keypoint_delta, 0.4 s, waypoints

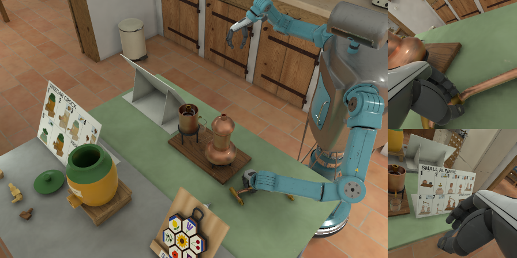R 210 834 1409, -2 96 -26, -100 -1 5, 28, tips 15 25 124, 22 69 125, 4 68 125. L 241 1161 807, 0 100 0, 35 0 -94, 13, tips 15 -33 123, 21 -62 125, 4 -60 124. Base. Camera 1184, 0 71 71, 100 0 0

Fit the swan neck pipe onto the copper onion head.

R500500500505500500496500500t500500500m500500500 L512355487456498552455489520t502479492i499517494m500505498 B500500500
